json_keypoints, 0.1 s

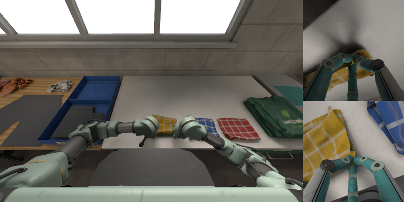R 390 -167 852, 30 4 -95, -86 -42 -29, 2, tips 0 -8 147, 5 6 147, -10 4 147. L 391 3 853, 30 -3 -95, 4 100 -2, 2, tips 0 6 147, 9 -5 147, -7 -7 147. Base. Head 0 49. Camera 103 -1 1502, 66 0 -75, 0 -100 0
{"right": {"points": [353.3, -171.3, 966.5, 399.3, -162.0, 855.5, 380.3, -171.4, 849.1], "thumb": [0.0, -8.5, 146.9], "index": [5.3, 5.9, 146.7], "middle": [-10.2, 3.7, 146.8]}, "left": {"points": [355.1, 7.3, 967.2, 391.6, 14.1, 852.6, 390.8, -7.5, 853.1], "thumb": [0.0, 6.1, 147.3], "index": [8.6, -5.1, 147.2], "middle": [-7.4, -7.2, 146.8]}, "base": [0.0, 0.0, 0.000], "head": [0.000, 0.849]}

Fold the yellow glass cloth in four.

{"right": {"points": [352.0, -172.5, 965.8, 407.7, -158.6, 857.9, 367.5, -178.2, 844.7], "thumb": [0.0, 16.0, 131.1], "index": [-23.0, -13.4, 121.5], "middle": [19.1, -10.6, 123.3]}, "left": {"points": [353.1, 7.8, 966.5, 388.8, 28.4, 851.2, 387.1, -20.2, 852.2], "thumb": [0.0, -19.5, 130.0], "index": [-21.9, 12.7, 121.9], "middle": [19.9, 11.2, 122.6]}, "base": [0.0, 0.1, 0.000]}
